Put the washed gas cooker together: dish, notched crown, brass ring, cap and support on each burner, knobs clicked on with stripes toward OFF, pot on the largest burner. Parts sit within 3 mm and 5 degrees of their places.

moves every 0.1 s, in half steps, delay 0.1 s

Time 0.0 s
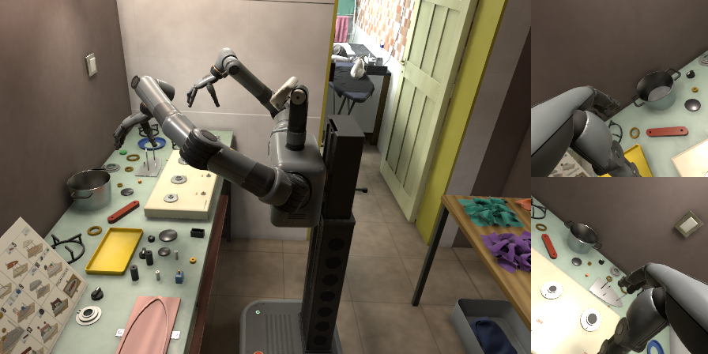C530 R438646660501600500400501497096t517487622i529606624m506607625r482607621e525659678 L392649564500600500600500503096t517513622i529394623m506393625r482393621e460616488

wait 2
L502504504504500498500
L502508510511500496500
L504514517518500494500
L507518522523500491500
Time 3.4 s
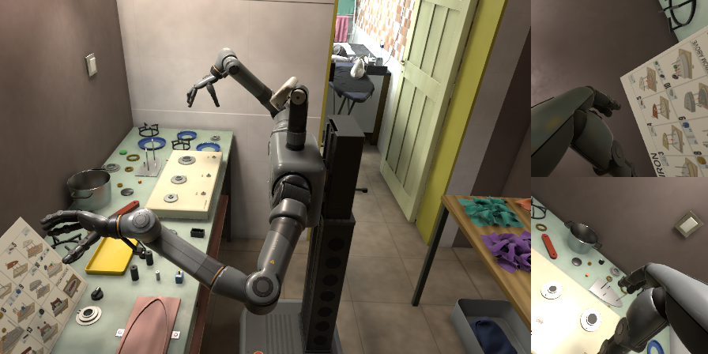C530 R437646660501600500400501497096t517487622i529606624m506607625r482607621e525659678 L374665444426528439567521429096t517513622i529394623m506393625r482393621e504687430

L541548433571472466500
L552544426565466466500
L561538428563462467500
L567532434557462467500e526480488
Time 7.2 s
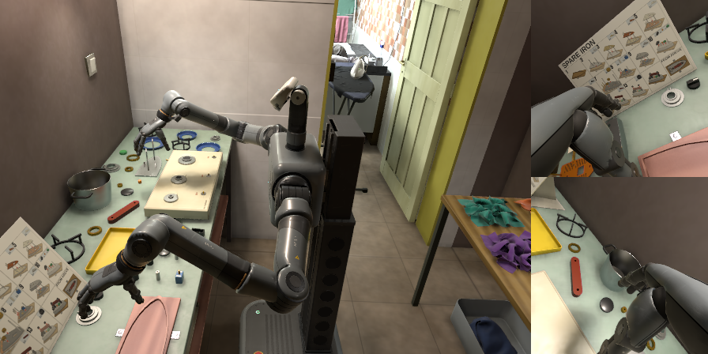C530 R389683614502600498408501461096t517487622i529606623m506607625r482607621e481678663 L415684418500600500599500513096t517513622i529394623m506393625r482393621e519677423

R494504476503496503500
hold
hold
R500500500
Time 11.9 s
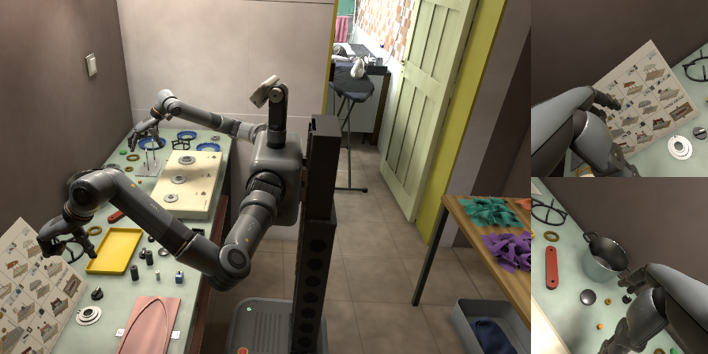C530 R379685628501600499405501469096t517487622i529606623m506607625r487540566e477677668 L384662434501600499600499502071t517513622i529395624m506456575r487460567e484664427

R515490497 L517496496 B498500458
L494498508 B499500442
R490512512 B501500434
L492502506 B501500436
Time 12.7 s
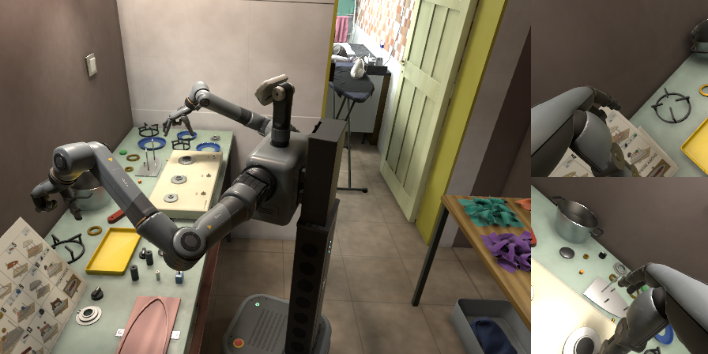C530 R409683664500600500400500496096t517487622i529606623m506607625r487540566e511677677 L361660476500600500597500475071t517513622i529395624m506456575r487460567e453664443

R493502496 L498504496
L501502496
hold
hold
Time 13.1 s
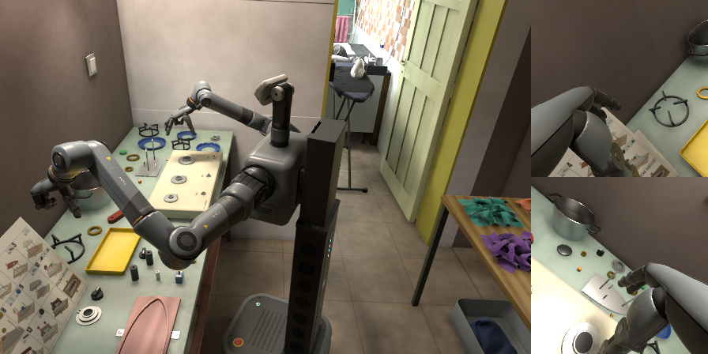C530 R409684665500600500400500497096t517487622i529606623m506607625r487540566e512677677 L360661477500600500596500474071t517513622i529395624m506456575r487460567e452664444

hold
hold
hold
hold
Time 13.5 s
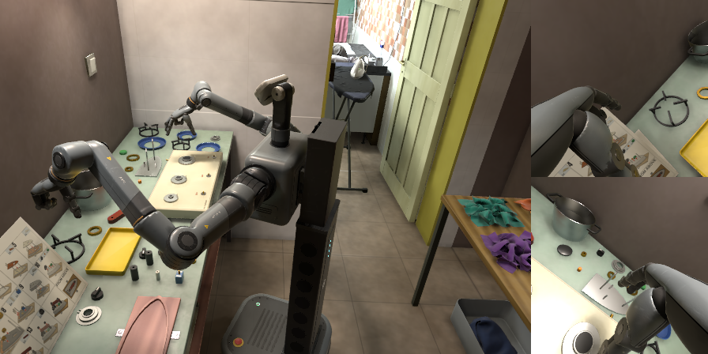C530 R409684665500600500400500497096t517487622i529606623m506607625r487540566e512677677 L360661477500600500596500474071t517513622i529395624m506456575r487460567e452664444

hold
hold
hold
hold
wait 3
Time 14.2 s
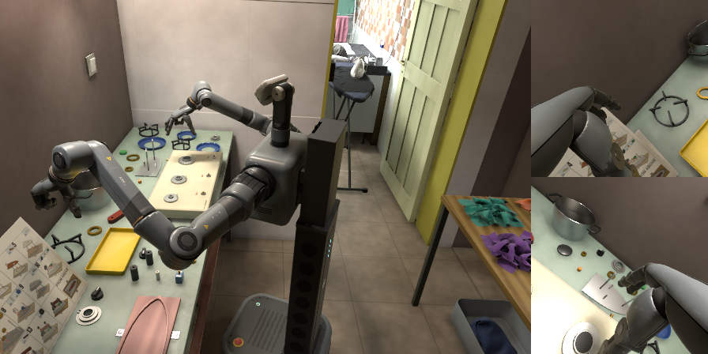C530 R409684665500600500400500497096t517487622i529606623m506607625r487540566e512677677 L360661478500600500596500474071t517513622i529395624m506456575r487460567e452664444

hold
hold
R498500499 L501500498
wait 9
R502500501 L499500502
hold
hold
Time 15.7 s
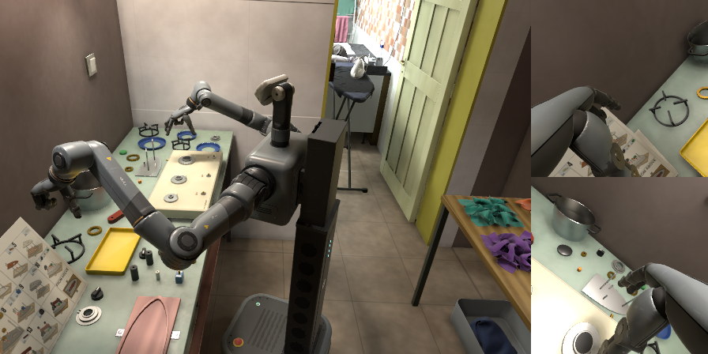C530 R409684665500600500400500497096t517487622i529606623m506607625r487540566e512677677 L360661477500600500596500474071t517513622i529395624m506456575r487460567e452665444

hold
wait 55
R502504513500504500500t500503501i500497501m500497500 L505508494500494500500t500490502i499508501
R505512528500510497500t500508502i499492501m500491500 L509518489500488500500t500484502i499514502
R508520543500518494500t500512502i499489501m500488500 L517530483500482500500t500483497i498515498
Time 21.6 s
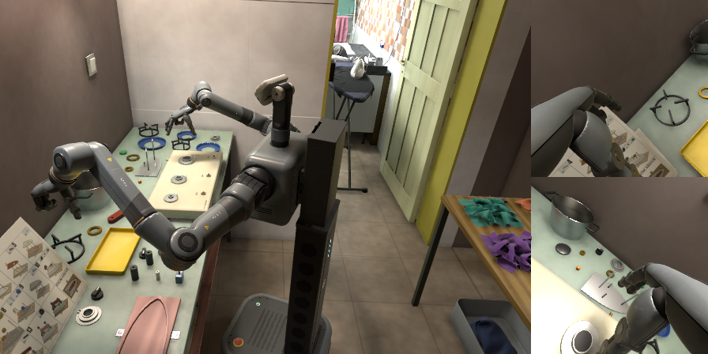C530 R409685667500600500400500499096t517488622i529604624m506606625r487540566e512677677 L360662477500600500597500476064t517509623i529400624m506456575r487460567e453665443

R510526559500524494500t500510501i499488500m500488500 L519538477500476500500t500487493i499513493
R511534570500528494500t500511500i499489500m500488500 L524548468500468500500t500488487i499511488
R512536578499532492500t500510500i499488500m500488500 L529554467500464500500t500488487i499511487
R514538583498534490500t500510500i499488500m500488500 L529558467498464499500t500491492i499509492
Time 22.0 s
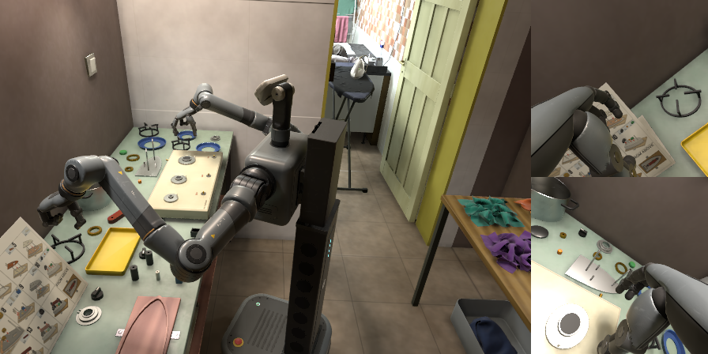C530 R412691680505600499402505518071t517502624i527589625m506590625r487540566e515678678 L365671471499600500600501497036t517489614i527418616m506456575r487460567e458672441

R514538585498534493500t500511500i499489500m500488500 L527558468498464499500t501492499i500508498m500500498r500500499
R514540585498534493500t500510500i499488500m500488500 L527558468498464499500t500501498i500499498m500500499r500499500
R515540587497534492500t500509500i499488500m500488500 L529556469500464500500t500499498i500501498r500500501
R515538587497534492500t500509500i499488500m500488500 L527558468500464500500m500500501r500500501
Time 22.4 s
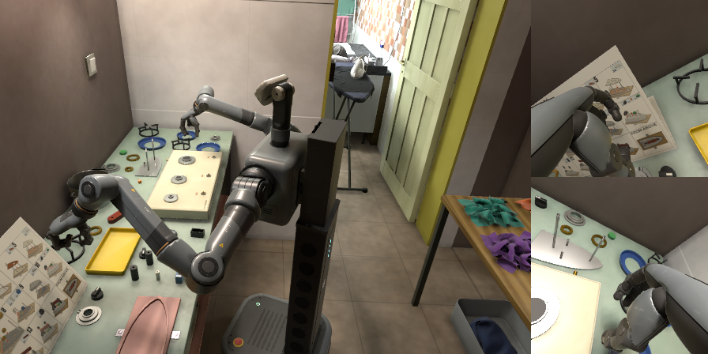C530 R415699699511599494410512542044t517514624i526575625m506575625r487540566e517678678 L371684464499600500597501524025t517482609i527425610m506456574r487459566e467681440

R515538584497534492500t500510500i499494500m500495500 L527558468498464499500
R514538583498534493500t500511500i500496500m500495500 L527558468498464499500t500499500i500501500
R514538585497534495500t501511497i499493498m500493498r500500499 L529558467498464499500
R514540585494534495500t500501500i500499500m500498500r500500501 L529558467498464499500
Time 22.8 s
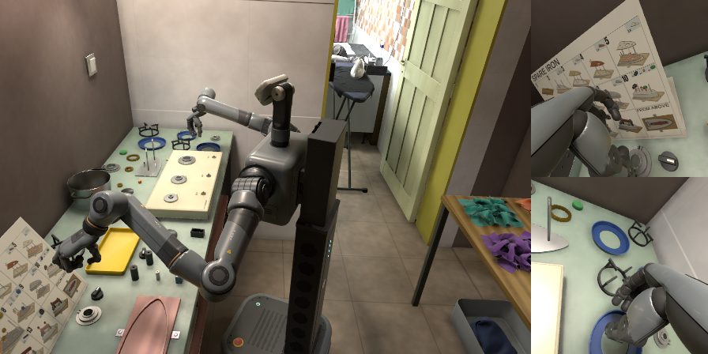C530 R419708717515598488425519563024t517526624i525566625m506567625r487540566e513678678 L377697457499600500587501549024t517481607i526426609m506456575r487460567e475688440

R514538583494532495500t500506498i500497499m500497499r500500501 L527558468498464499500
R512536576497530495500t501519494i499492497m500492497r500500498 L527558468499464502500e530516502
R510530566497526495500t500501500i500501500m500501500r500500499 L527556468499464502500
R507520548497518497500t499495502i500504501r500499500 L526552470498468499500
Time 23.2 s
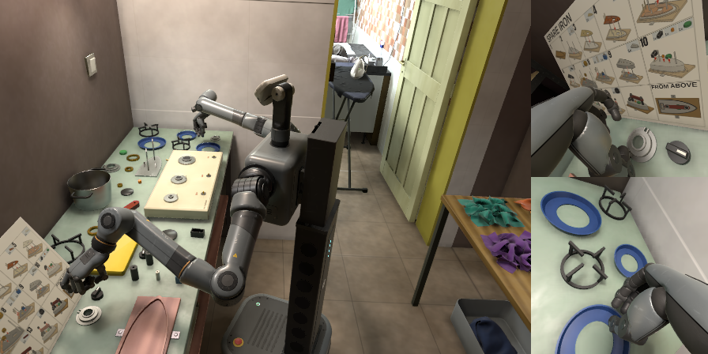C530 R422716734515597480443525578004t518538620i525559623m506559622r487540566e505676676 L382709450499600499570501571024t517481607i526426609m506456575r487460567e482693440

R504512529498512499500m500506502r500500501 L523544473498472499500
R503506515r500500501 L516532482500480500500
L509520489500488500500
L505510497
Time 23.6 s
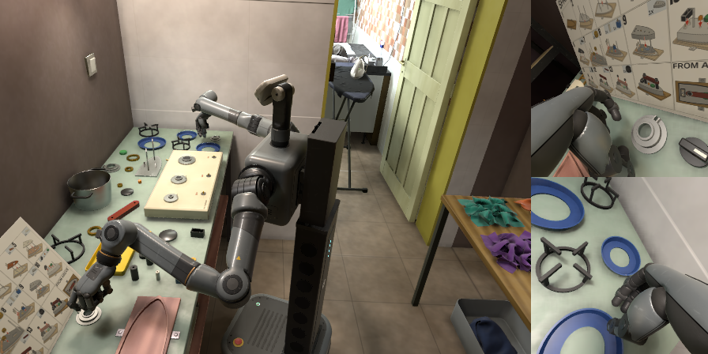C530 R423718740514596477449527582019t516529624i525565624m506565624r487540566e498674673 L386718445499600499556501583024t517481607i526426609m506456575r487460567e486696441

hold
L500500500
L500500500500498500500
hold
L500498500500500500500
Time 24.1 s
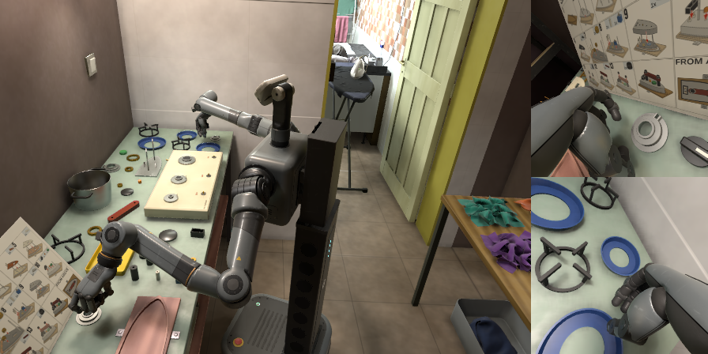C530 R423718740514596477449527582019t516529624i525565624m506565624r487540567e498674674 L387719444499600499555501584024t517481607i526426609m506456575r487460567e486697442

hold
hold
L501500498
R497500497 L501500496
hold
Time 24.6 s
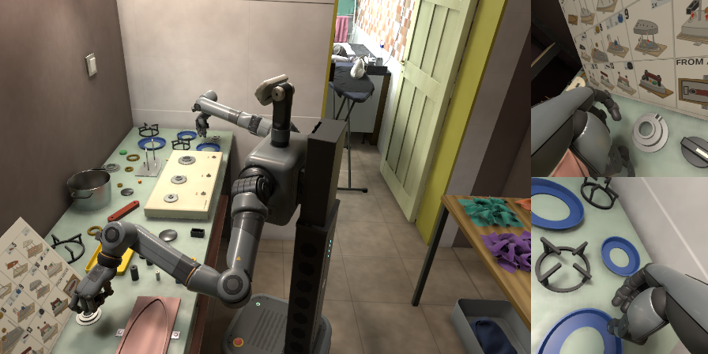C530 R423718740514596477449527582019t516529624i525565624m506565624r487540567e498674674 L387718444499600499555501584024t517481607i526426609m506456575r487460567e486697442

hold
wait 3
R502500501 L499500502
hold
L500498500
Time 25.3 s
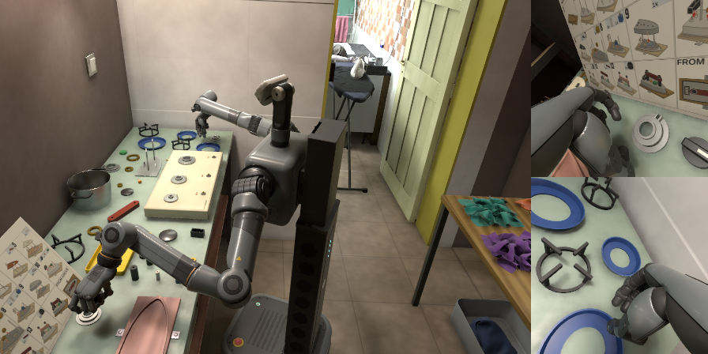C530 R423718739514596477449527582019t516529624i525565624m506565624r487540567e498674673 L387719444499600499555501584024t517481607i526426609m506456575r487460567e486697442

hold
hold
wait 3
R502508501 L492504503
R504516501 L482510506
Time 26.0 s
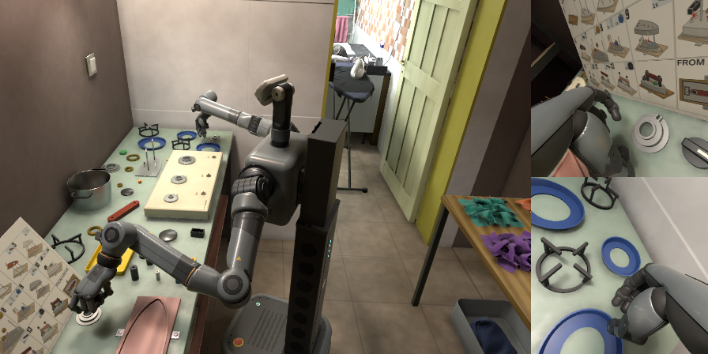C530 R423719740514596477449527582019t516529624i525565624m506565624r487540567e498674673 L387718444499600499555501584024t517481607i526426609m506456575r487460567e486697442

R504528501 L472520508
R502534501 L471530509e479498503
R500532500501502498500 L481530507
R500524500 L492526503
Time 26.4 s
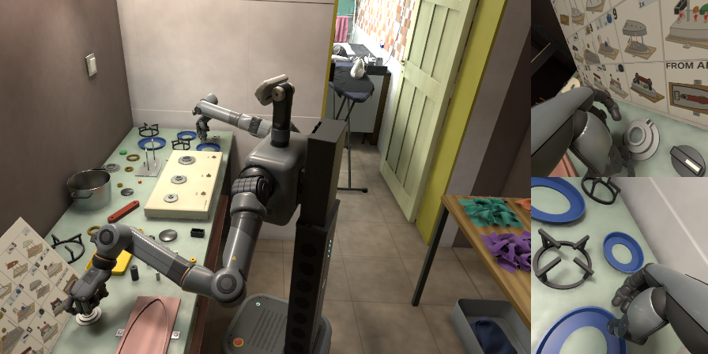C530 R423724740514596477449527582019t516529624i525565624m506565624r487540567e499676673 L382722446499600499554501584024t517481607i526426609m506456575r487460567e482697442

R500520500 L498524499
R500520500 L501520498
R498520499 L501516498
R500516500 L500512500
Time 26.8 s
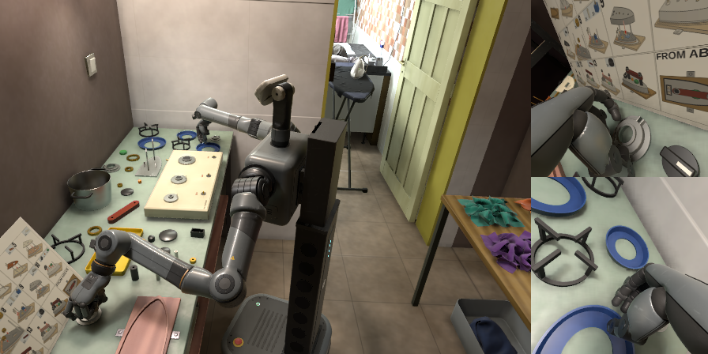C530 R423729740515596478450527582019t516529624i525565624m506565624r487540567e498678672 L381728446499600499554501584024t517481607i526426609m506456575r487460567e482698443

hold
L502502501
Rt500504500i500499501m500498501 L500500503t500498500i500503500
Rt500507500i500497501m500496501 L499500502t500495500i500505500
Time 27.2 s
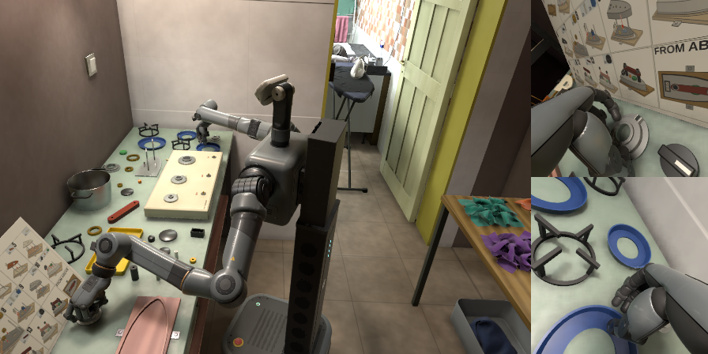C530 R423730740514596478450526582019t516529624i525564624m506565624r487540567e498678672 L381729446499600499554501584024t517481607i526426609m506456575r487460567e482698443

Ri500497500m500495500
Rt500506500i500495500m500494500 Li500505500
R503504500t500505500i500495500m500494500 Lt500498500i500505500
Rt500505500m500494500 Li500505500
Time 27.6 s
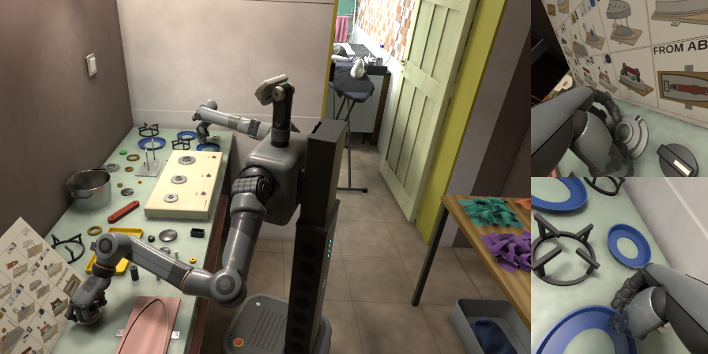C530 R423730740514596478450526582008t516535624i525560624m506560625r487540567e498678672 L381730446499600499554501584017t517477608i526431609m506456575r487460567e482698443

Rt500505499i500496500m500494499 Lt500501500i500501500
Rt500501499i500495500m500495499 Lt501498499i500502499m500500498r500500498
Rt501509497i500496499m500496498 Lm500500497r500500497
Rt504529487i499487494m500488493r500500498 Lt501495499i500504499
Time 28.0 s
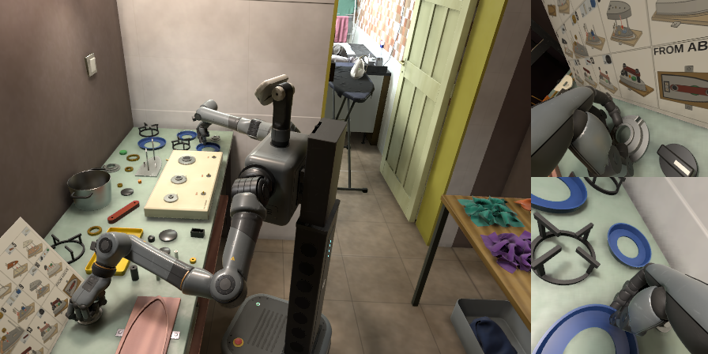C530 R423731740515596478450527582000t516539624i524555625m506553625r487540567e498678672 L381729446499600499554501584016t517477608i526434609m506456575r487460567e482698443

Rt508545472i498480488m500480487r500500497 Li499505498m500500497r500500497
Rt510548466i498476486m500478484 Lt500495498i499506498m500500497r500500497
Rt510546467i498475486m500477484r500500497 Lt500494498i499507498m500500497r500500497
Rt510545468r500500497 Lm500500497r500500497
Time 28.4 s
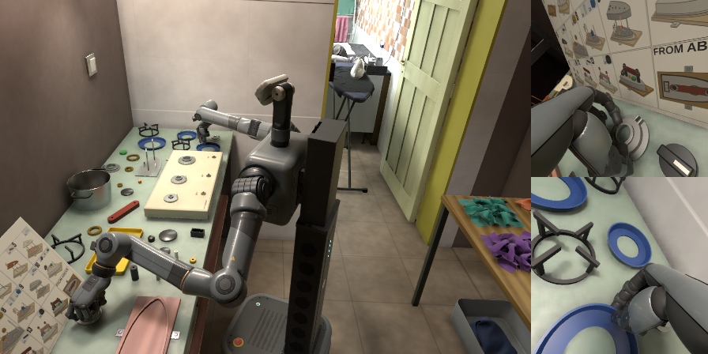C530 R424731740515596478450527582000t516543623i524554624m506553624r487540564e498678672 L381729446499600499554501584015t517476608i526433609m506456571r487460563e482698443

R497500500 Lt501493498i499508497m500500497r500499498
Rr500500497 L501502498
Lt502492497i499509496m500500498r500499498
R500498500 L500500500
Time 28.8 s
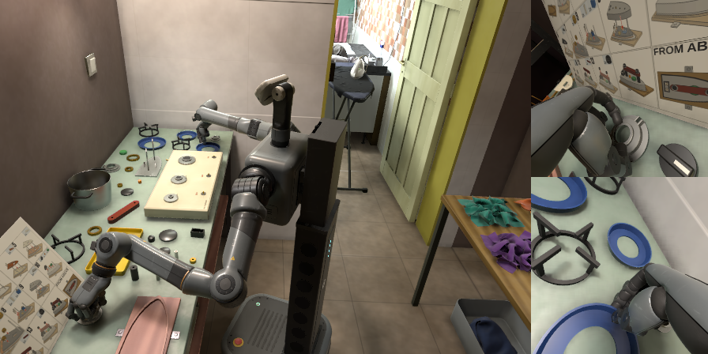C530 R423731740515596478450527582000t515543622i524554624m506553624r487540561e497678672 L381729446499600499554501584015t516476608i526433609m506456567r487459560e482698443

R501484498r500501498 L500486500t503491497i499510496m500499498r500499498
R500466497 L500466500
R499446492500498500500 L499442502500504500500
R497430482499496502500r500501498 L502424504500508500500m500500498r500499499e489476488
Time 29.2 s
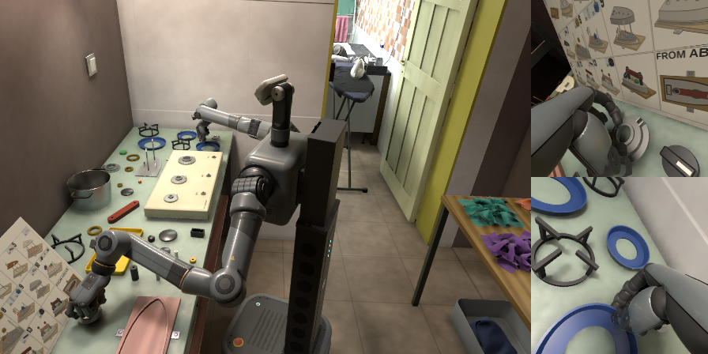C530 R423728740515596478450527582000t515543622i524554624m506553624r487541558e498678673 L381726446499600499555501584015t516476608i526434609m506455565r487458558e482698443

R491424458499494502500e528484516 L503412508500518500500
R488428434498492499500 L505410515500528500500
R485440416498490499500 L506428518501534498500
R480452407498490499500 L506454518501536498500
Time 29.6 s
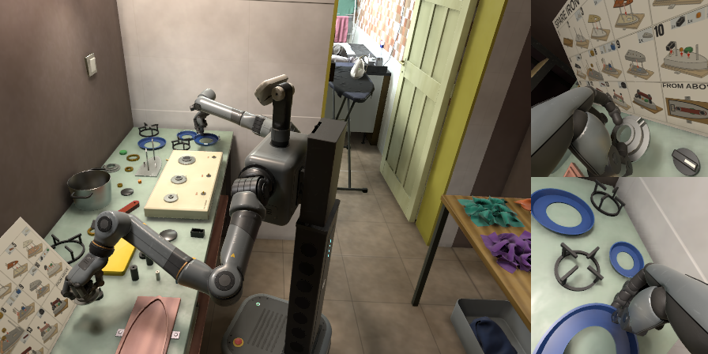C530 R421713731515596478446526580000t515543622i524554624m506553624r487542557e504675676 L382708448499600499565501576015t517476608i526434610m506455563r486457557e480693440

R478466402497488497500 L507474519500536500500
R478474400496488499500 L507486519500536500500
R478484397496488499500 L507494519502536501500
R478490397497486497500 L507498522502538501500
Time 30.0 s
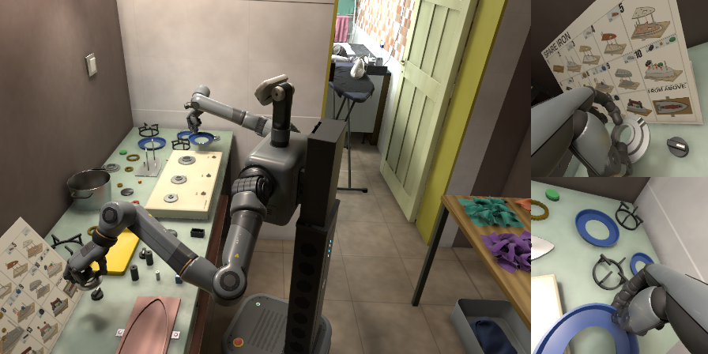C530 R417704711518596479440527575000t515543622i524554624m506553624r487542556e507677676 L383701452500600499583501555015t517476608i526434610m506455563r486457557e483692440

R478496397497486497500e490508494 L507498522500538500500
R478500397498488499500 L506498521500536500500
R476502396498488499500 L507492519502536501500
R475504397497488497500t511544469r500501500 L507488519503536500500
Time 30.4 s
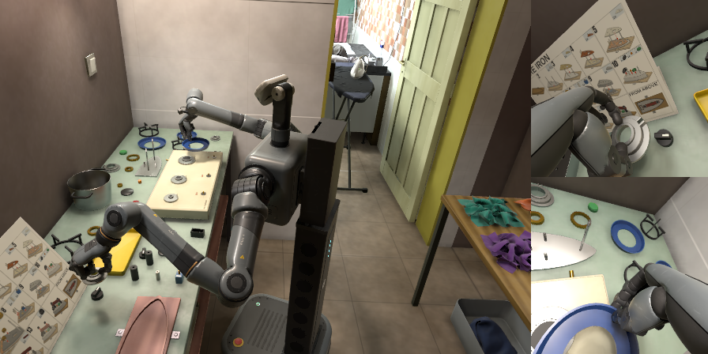C530 R412703688520596480433529569000t515543622i524554624m506553624r487542556e505679675 L385701457499600499595501530015t517476608i526434610m506455563r486457557e487694440

R476504398497486497500 L506480518501534498500
R476504398497486500500 L505476515500528500500
R478506397497488500500 L505478512500520500500
R478504397497488497500i498474485 L503484508500514500500
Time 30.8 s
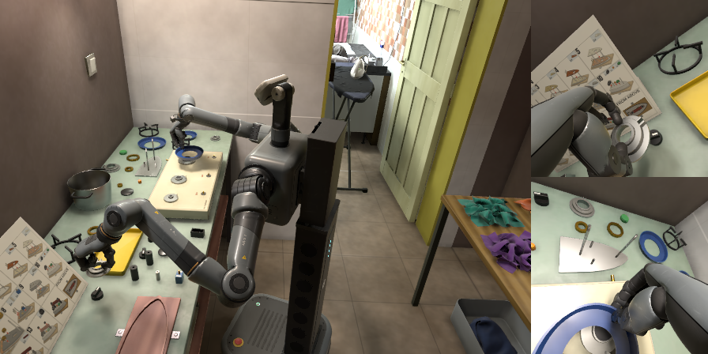C530 R407704666523595481427530561000t516543622i524554624m506552624r486543556e498683671 L386697461499600500600501505015t517476608i526434610m506455563r486457557e487694440

R478502397497488497500
R478504400498488499500
R478504408498488499500 L501500498e505496497
R481504421498490499500
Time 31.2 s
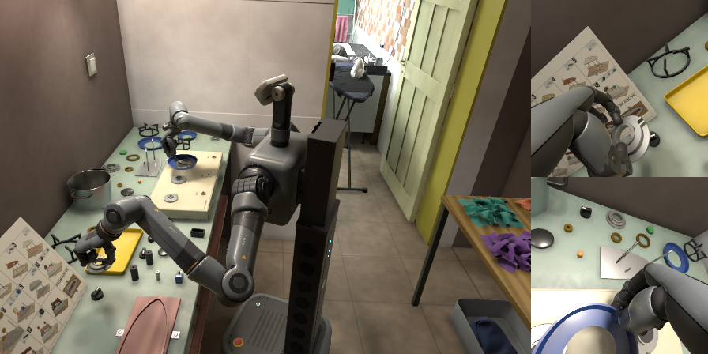C530 R402705643526595482422531554000t516543622i524554624m506552624r486543556e490685664 L386695462499600499600501499015t517476608i526434610m506455563r486457557e486693440

R488504443498492499500e476496482
R493506465
R497502485
hold
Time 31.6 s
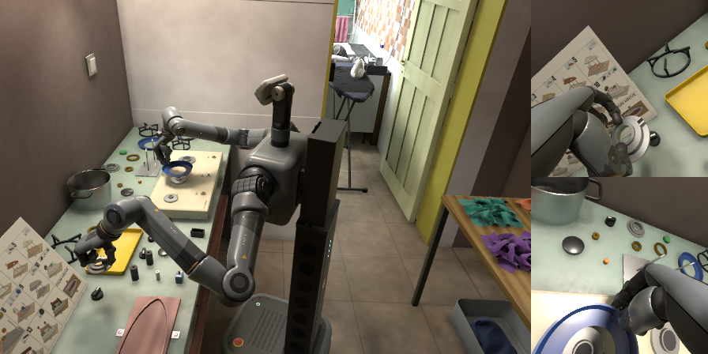C530 R399706630528595483419532550000t516543622i524554624m506552624r486543556e484685660 L386695462499600499600501499015t517476608i526434610m506455563r486457557e487693439

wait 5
R500500500
L500500500
hold
hold
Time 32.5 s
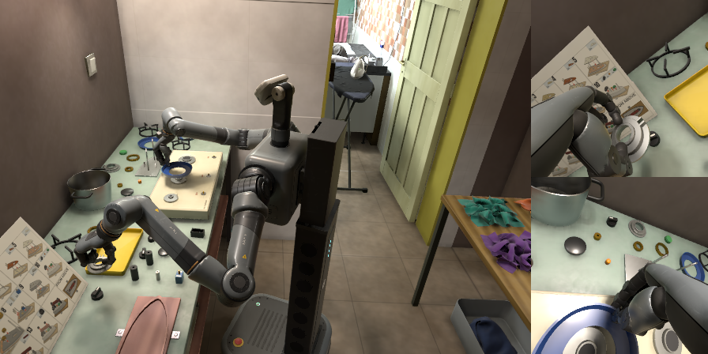C530 R399706630528595483419532550000t516543622i524554624m506552624r486543556e484685660 L386695462499600499600501499015t517476608i526434610m506455563r486457557e487693439

hold
R504506501500500503500
R507514501t512544469i498473485
R506520502
R503520503
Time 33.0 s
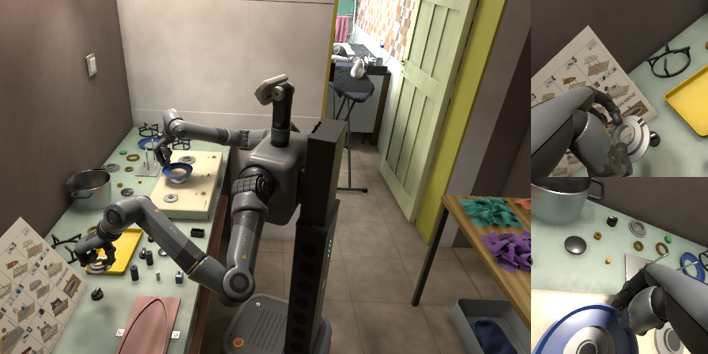C530 R400708629527595483419531550000t516543622i524554624m506552624r486543556e485687660 L386695462499600500600501499015t517476608i526434610m506455563r486457557e487693439

R502524501500500500500
R500526500
R500526500 L502500501t503490496r500500499
R502524501
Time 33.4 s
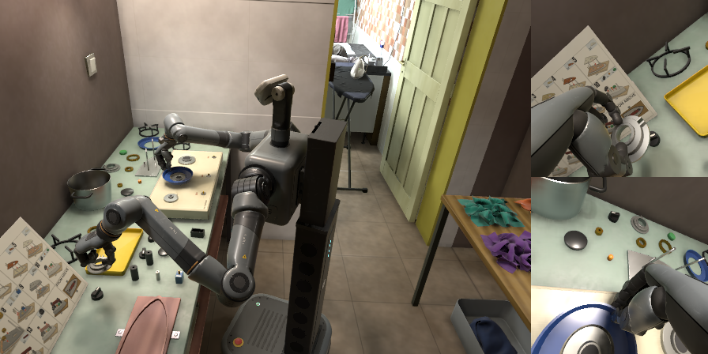C530 R400713630526595483419531550000t517543623i524554624m506552624r486543556e487689660 L386695462499600500600501499015t517476608i526434610m506455563r486457557e487693439

R502518501
R500512500
hold
hold
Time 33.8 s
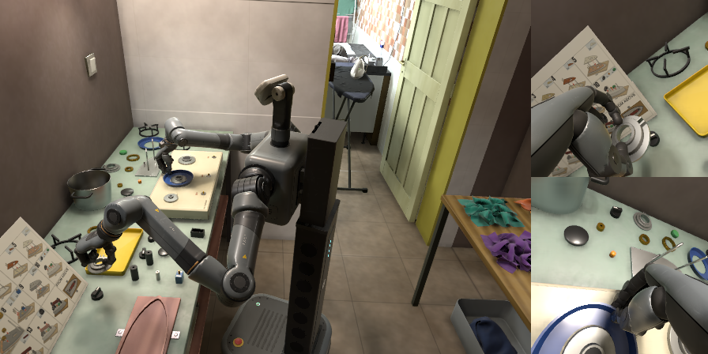C530 R400717630526595483419531549000t517542623i524554624m506552624r486543556e488691660 L387695462499600499600501499015t517476608i526434610m506455563r486457556e487693439

R498500499
hold
R500500500502500501500t508536479i498479489m500483489
Rt502513495i499493497m500494497
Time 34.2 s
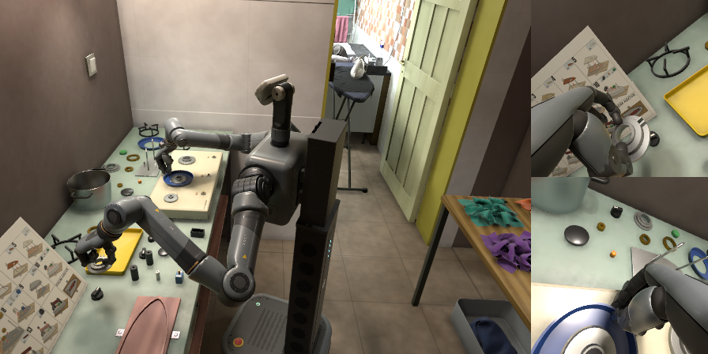C530 R400717630526595483419531549000t517542623i524554624m506552624r486543556e488691660 L387695462499600499600501499015t517476608i526434610m506455563r486457556e487693439

R500502500t500499500i500501500m500501500
Rt500499500i500501500m500501500
Rt500499500i500502500m500502500
Rt500499499i500503500m500502499
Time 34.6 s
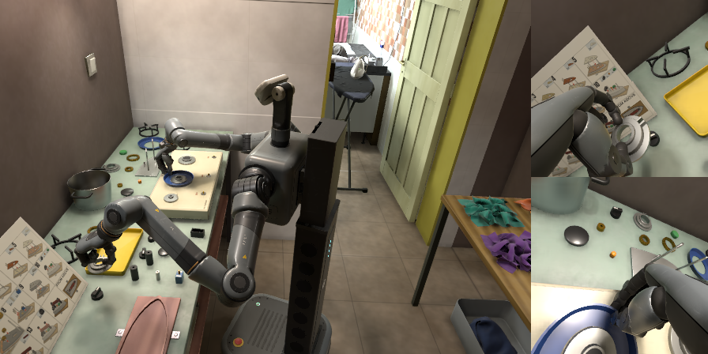C530 R400717630526595484419530549000t516539623i524555624m506554624r486543556e488691660 L387695462499600500600501499015t517476608i526434610m506455563r486457556e487693439

Rt501495499i501507500m500506499r500499502
Rt501491500i501510501m500508501r500499505
Ri501512501r500497507
Rt500496501i501511502r500498507
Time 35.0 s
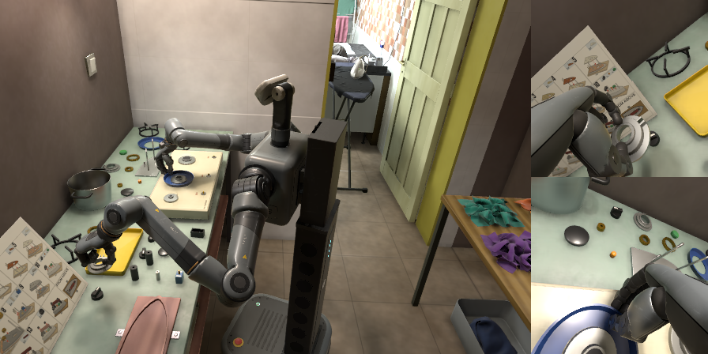C530 R400717630526595484419530550010t517533623i525559623m506560624r487542560e488691660 L387695462499600500600501499015t517476608i526434610m506455563r486457556e487693439

R500500503i501510502m500503501r500499505 L497500503
R500488503i501509502r500500503 L496500517500506500500
R500470503t500497500i501512501m500505500 L493500533500512500500
R501448511502504501500t500491500i501511500m500509500r500500501 L490502555500518500500
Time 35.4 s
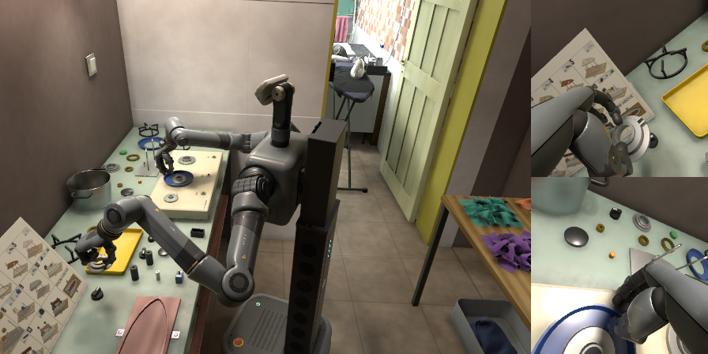C530 R400715630526595484419531550019t517531624i526569625m506563625r487540566e488690660 L386695464499600500600501496015t517476608i526434610m506455563r486457556e486693439

R505432525502510504500t500486500i501509500m500514500 L489504572500524500500
R510430553505518507500t500483500i501511500m500516500e511458530 L489502587502530501500
R512438578506524508500t500482500i501513500m500517500e525450542 L488502600502534501500
R515454594508528509500i501508500e533464539 L490504607501536498500
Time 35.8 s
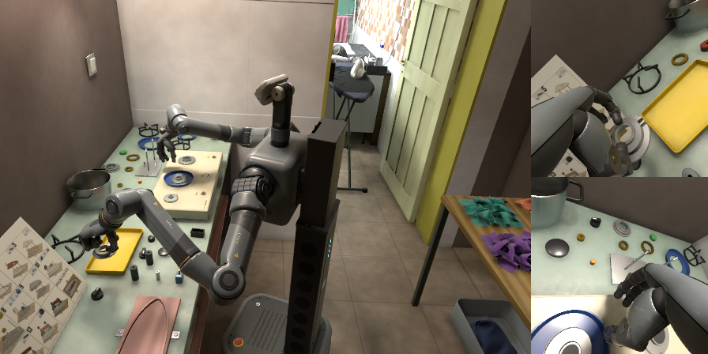C530 R401702638521597484423526558048t517516624i527582625m506579625r487540566e488684663 L384696481499600500597501477015t517476608i526434610m506455563r486457556e481691440

R515472600511532512500e537482531 L490504607501536498500
R514488601512534510500 L491504606502536501500
R514494601512534510500 L496504604502536501500
R514500601513532509500 L498504604502536501500
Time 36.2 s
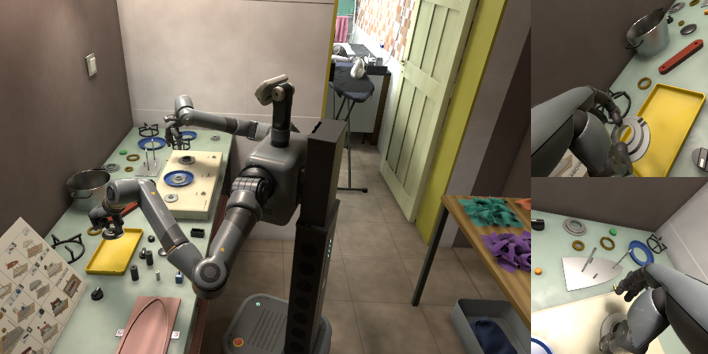C530 R404696660509599488438515577066t517506624i527588625m506588625r487540566e495679670 L382698504499600500588500452015t517476608i526434610m506455563r486457556e470687441

R514502598513532509500 L500502605503536500500
R511500588512530508500 L503502608503536500500
R510496577512526505500 L504504609502536501500
R507494556510518503500 L506504607502536501500
